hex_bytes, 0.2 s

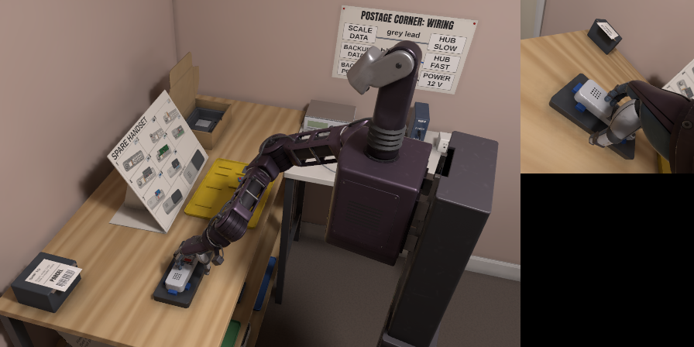R -145 943 818, -3 100 1, -97 -3 26, 61, tips 12 2 105, 20 76 104, 5 75 104, -9 33 55, -18 33 50. Base. Camera 1003, 2 60 80, 100 -4 0

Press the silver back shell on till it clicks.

7FF8027B28008008003FD800800800800800800800800800800800800800800800800800800
